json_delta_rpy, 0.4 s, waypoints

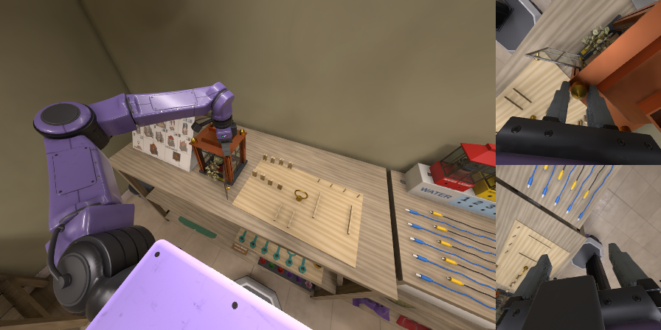R 462 -479 400, 0 0 -100, -71 -71 0, 94. L 501 316 232, 0 0 -100, 80 60 0, 30. Base. Head 26 50. Camera 119 34 693, 58 28 -77, 44 -90 0

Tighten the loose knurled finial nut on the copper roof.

{"right": {"position": {"x": 0.1, "y": -0.1, "z": -0.1}}, "left": {"position": {"x": 0.3, "y": 0.1, "z": -6.1}, "rotation": {"roll": 0.0, "pitch": 0.0, "yaw": 29.9}}, "base": {"forward": 0.1, "left": 0.0, "turn_left": 0.0}}
